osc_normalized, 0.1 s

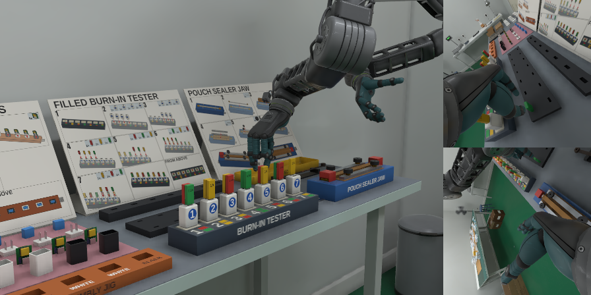R -13 -20 257, -84 54 2, 38 62 -68, 96, tips 15 -12 123, 21 106 124, 4 106 125, -13 107 122. L 267 226 97, 1 0 -100, -35 -94 0, 15, tips 15 -26 124, 15 -68 126, 6 -44 74, -10 -40 66. Base. Camera -150 1523 391, 37 -91 -18, -93 -37 0

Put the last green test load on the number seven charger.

[0.000, 0.000, 0.000, 0.000, 0.000, 0.000, -1.00, 0.000, 0.000, 0.000, 0.000, 0.000, 0.000, 0.000, 0.000, 0.000, 0.000, 0.000, 0.000, 0.002, 0.000, -0.029, 0.000, 0.000, 0.000, 0.69, 0.000, 0.000, 0.000, 0.000, 0.000, 0.000, 0.000, 0.000, 0.000, 0.000, 0.000, 0.000, 0.000, 0.000, 0.000]
